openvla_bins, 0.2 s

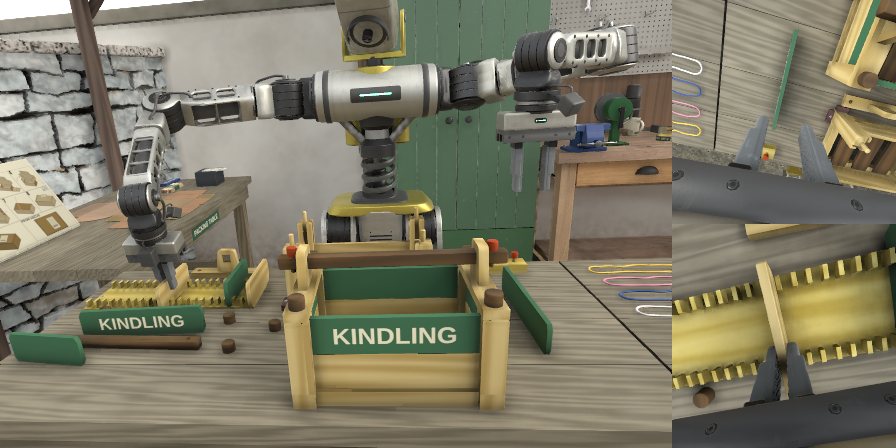R -368 130 951, 8 85 52, 99 -4 -10, 9. L 332 -69 736, 7 95 30, -100 4 9, 35. Base. Camera 433, -7 -95 -30

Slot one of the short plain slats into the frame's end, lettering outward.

128 128 128 128 128 128 0 128 128 128 128 128 128 80 128 128 128
